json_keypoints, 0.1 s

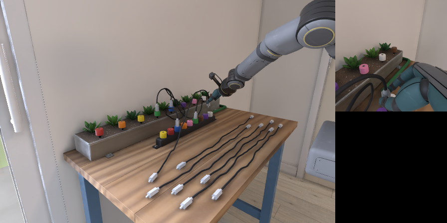R 604 -27 116, 67 14 -73, 20 -98 0, 3, tips 14 30 104, 13 52 105, 5 38 52. Base. Camera 128 773 354, 65 -70 -30, -73 -68 -1
{"arm": {"points": [523.6, -43.2, 203.4, 601.9, -15.7, 116.0, 606.3, -37.8, 115.9], "thumb": [13.7, 29.9, 104.2], "index": [12.9, 52.2, 105.4], "middle": [5.5, 38.0, 52.2]}, "base": [0.0, 0.0, 0.000]}

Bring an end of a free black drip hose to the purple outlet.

{"arm": {"points": [531.6, -41.7, 176.7, 613.5, -17.3, 91.9, 616.9, -37.0, 91.9], "thumb": [14.7, 40.6, 100.4], "index": [13.9, 42.9, 102.3], "middle": [5.4, 37.3, 53.0]}}
